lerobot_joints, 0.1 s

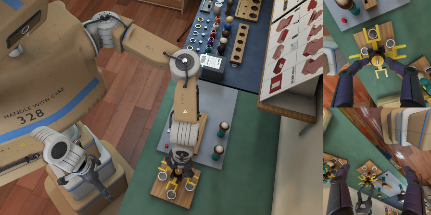R joints 114 0 -109 107 -54 10 33, 325 1 273, 6 21 -98, -97 25 0, 126, tips 0 -74 146, 0 74 147. L joints 90 23 -108 75 -72 4 -24, 449 242 154, 0 0 -100, 98 22 0, 36, tips 0 27 146, 0 -26 146. Torso joints 617. Base. Camera 661 -63 1151, -39 38 -84, 66 75 2
{"right_j1.pos": 114.2, "right_j2.pos": 0.4, "right_j3.pos": -109.0, "right_j4.pos": 107.0, "right_j5.pos": -54.2, "right_j6.pos": 10.4, "right_j7.pos": 33.5, "right_grip.pos": 100, "right_thumb_x.pos": 0.0, "right_thumb_y.pos": -74.5, "right_thumb_z.pos": 146.1, "right_index_x.pos": 0.0, "right_index_y.pos": 73.7, "right_index_z.pos": 146.7, "left_j1.pos": 89.8, "left_j2.pos": 22.7, "left_j3.pos": -108.1, "left_j4.pos": 74.9, "left_j5.pos": -72.2, "left_j6.pos": 4.0, "left_j7.pos": -24.5, "left_grip.pos": 29, "left_thumb_x.pos": 0.0, "left_thumb_y.pos": 26.6, "left_thumb_z.pos": 146.0, "left_index_x.pos": 0.0, "left_index_y.pos": -26.3, "left_index_z.pos": 146.3, "t1.pos": 617.4, "forward.pos": 0.0, "left.pos": 0.0, "turn_left.pos": 0.0}

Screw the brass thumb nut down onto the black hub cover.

{"right_j1.pos": 114.0, "right_j2.pos": 0.4, "right_j3.pos": -109.1, "right_j4.pos": 107.0, "right_j5.pos": -54.2, "right_j6.pos": 10.3, "right_j7.pos": 33.5, "right_grip.pos": 100, "right_thumb_x.pos": 0.0, "right_thumb_y.pos": -74.4, "right_thumb_z.pos": 146.1, "right_index_x.pos": 0.0, "right_index_y.pos": 73.6, "right_index_z.pos": 146.8, "left_j1.pos": 90.2, "left_j2.pos": 22.5, "left_j3.pos": -109.0, "left_j4.pos": 74.6, "left_j5.pos": -71.6, "left_j6.pos": 4.7, "left_j7.pos": 3.1, "left_grip.pos": 29, "left_thumb_x.pos": 0.0, "left_thumb_y.pos": 26.7, "left_thumb_z.pos": 146.0, "left_index_x.pos": 0.0, "left_index_y.pos": -26.4, "left_index_z.pos": 146.2, "t1.pos": 618.5, "forward.pos": 0.2, "left.pos": 0.1, "turn_left.pos": 0.0}
